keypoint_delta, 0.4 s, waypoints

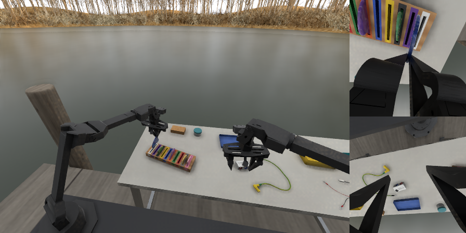R 258 486 376, 6 100 2, -99 5 9, 66. L -104 568 662, 8 98 16, -91 0 42, 5. Camera 1526, 0 55 84, 100 0 0

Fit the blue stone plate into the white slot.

R500500500500500500500500500 L482527508504500500496500504
